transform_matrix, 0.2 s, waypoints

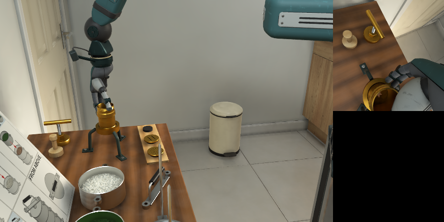R 582 141 980, -47 37 -80, 63 -49 -60, 77, tips 16 1 124, 24 93 126, 7 93 125. Base. Camera 61 868 1371, 37 -83 -41, -92 -39 -3
matrix: 0.619 0.627 -0.473 0.582 0.785 -0.495 0.373 0.141 0.000 -0.602 -0.798 0.980; gripper: 0.077; thumb: 0.016 0.001 0.124; index: 0.024 0.093 0.126; middle: 0.007 0.093 0.125
base: 0.000 0.000 0.000

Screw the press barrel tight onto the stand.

matrix: 0.126 0.792 -0.597 0.582 0.992 -0.101 0.075 0.142 -0.001 -0.602 -0.798 0.980; index: 0.024 0.093 0.125
